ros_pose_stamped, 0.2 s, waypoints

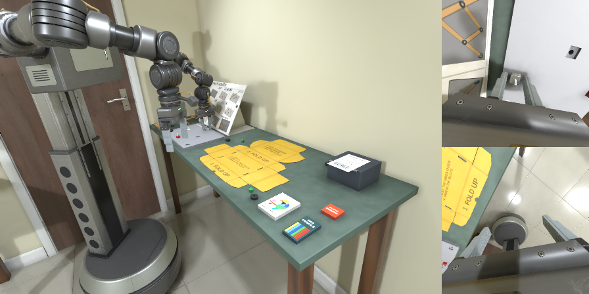R 552 -212 1000, 0 0 -100, 0 -100 0, 110. L 431 430 834, 0 0 -100, -73 -68 0, 34. Base. Camera 890 -866 1261, -26 89 -38, 97 24 -10
right_pose: {position: {x: 0.5524, y: -0.2118, z: 0.9997}, orientation: {x: 1.000, y: 0.000, z: 0.000, w: 0.000}}
right_gripper: {position: 0.1100}
left_pose: {position: {x: 0.4315, y: 0.4298, z: 0.8336}, orientation: {x: 0.917, y: -0.399, z: 0.001, w: 0.001}}
left_gripper: {position: 0.0339}
base: {forward: 0.0000, left: 0.0000, turn_left: 0.000}

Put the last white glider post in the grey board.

right_pose: {position: {x: 0.5521, y: -0.2122, z: 1.0002}, orientation: {x: 1.000, y: 0.000, z: 0.000, w: 0.000}}
left_pose: {position: {x: 0.4246, y: 0.4307, z: 0.8644}, orientation: {x: 0.917, y: -0.399, z: -0.003, w: -0.001}}
